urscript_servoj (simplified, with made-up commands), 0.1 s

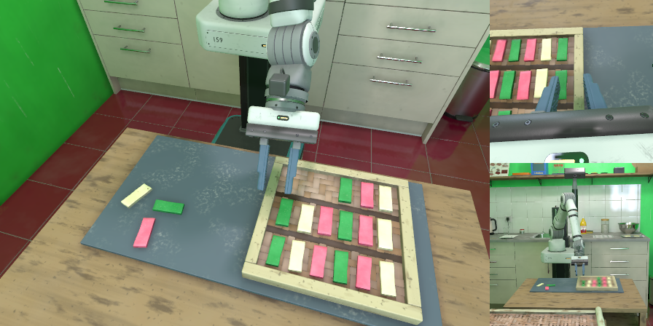R joints -28 41 113 42 -22 -25, 647 250 855, 70 9 -71, 12 -99 0, 33. Torso joints 485. Camera 955 308 1242, -64 -23 -73, -31 95 -2
servoj([-0.4910, 0.7226, 1.9643, 0.7385, -0.3842, -0.4303])
rq_move(178)
set_torso([0.485])

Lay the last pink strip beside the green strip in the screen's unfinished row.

servoj([-0.3683, 0.7311, 1.9496, 0.4722, -0.3413, -0.2881])
